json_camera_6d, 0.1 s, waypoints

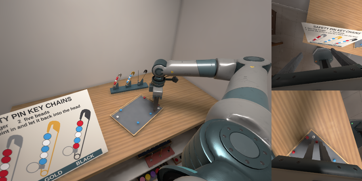R 116 100 769, 0 80 61, -14 60 -79, 22. L -405 92 260, 0 80 60, 67 -44 59, 128. Base. Head -48 37. Camera 1402, 0 -80 -60
{"right": {"position": [0.116, 0.100, 0.769], "rotation": [0.990, 0.086, -0.109, -0.138, 0.600, -0.788], "gripper": 0.022}, "left": {"position": [-0.405, 0.092, 0.260], "rotation": [-0.740, -0.405, 0.538, 0.673, -0.444, 0.592], "gripper": 0.128}, "base": [0.000, 0.000, 0.000], "head": [-0.831, 0.643]}

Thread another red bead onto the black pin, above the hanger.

{"right": {"position": [0.116, 0.103, 0.771], "rotation": [0.990, 0.086, -0.109, -0.139, 0.599, -0.788], "gripper": 0.022}, "left": {"position": [-0.405, 0.092, 0.259], "rotation": [-0.740, -0.405, 0.537, 0.673, -0.445, 0.591], "gripper": 0.128}, "base": [0.000, 0.000, 0.000], "head": [-0.830, 0.643]}
